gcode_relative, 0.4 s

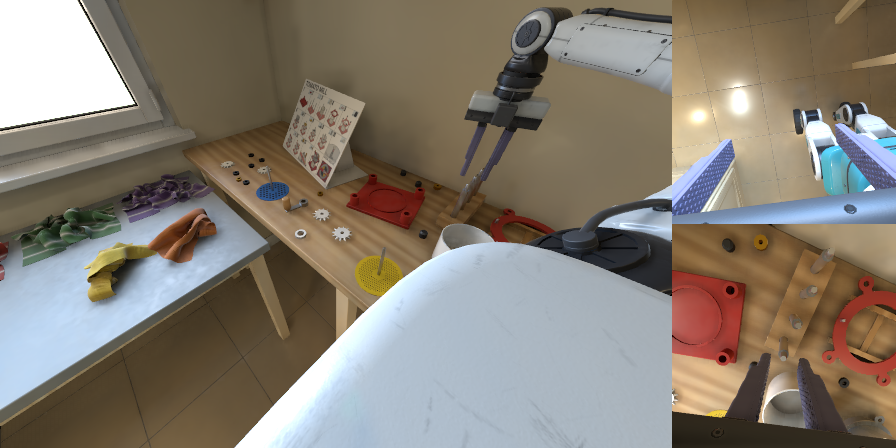R 226 -644 183, 0 0 -100, -97 -26 0, 34. L 257 270 308, 0 0 -100, 0 -100 0, 128. Base. Head -46 43. Camera 128 -59 465, 51 -52 -68, -72 -70 0

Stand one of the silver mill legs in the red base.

T1 G91 G1 X0.5 Y-0.8 Z-53.3
